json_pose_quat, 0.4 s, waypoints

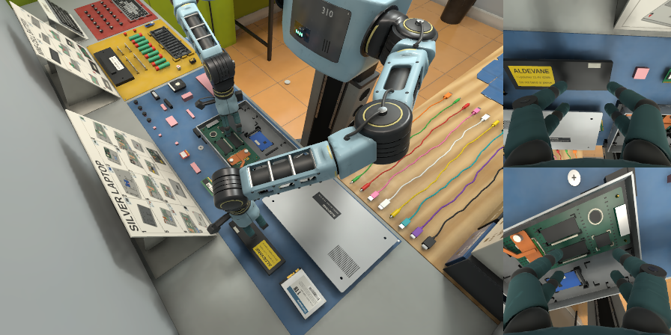R 384 -73 71, -5 1 -100, -37 -93 1, 68, tips 19 -41 131, 19 43 131, -19 44 131, -19 -44 131. L 548 233 62, -17 0 -98, 0 -100 0, 54, tips 18 35 131, 19 -35 131, -19 -35 131, -19 35 131. Base. Camera 703 467 750, -33 -44 -84, -78 62 -2
{"right": {"position": [0.384, -0.073, 0.071], "rotation": [0.000, -0.982, 0.189, 0.027], "gripper": 0.068, "thumb": [0.019, -0.041, 0.131], "index": [0.019, 0.043, 0.131], "middle": [-0.019, 0.044, 0.131], "ring": [-0.019, -0.044, 0.131]}, "left": {"position": [0.548, 0.233, 0.062], "rotation": [0.000, -0.996, -0.001, 0.087], "gripper": 0.054, "thumb": [0.018, 0.035, 0.131], "index": [0.019, -0.035, 0.131], "middle": [-0.019, -0.035, 0.131], "ring": [-0.019, 0.035, 0.131]}, "base": [0.000, 0.000, 0.000]}

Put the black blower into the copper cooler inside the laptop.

{"right": {"position": [0.392, -0.207, 0.070], "rotation": [-0.004, -0.912, 0.409, 0.017], "gripper": 0.048, "thumb": [0.019, -0.031, 0.131], "index": [0.019, 0.032, 0.131], "middle": [-0.019, 0.033, 0.131], "ring": [-0.019, -0.033, 0.131]}, "left": {"rotation": [0.001, -0.996, -0.001, 0.087], "index": [0.019, -0.036, 0.131]}}
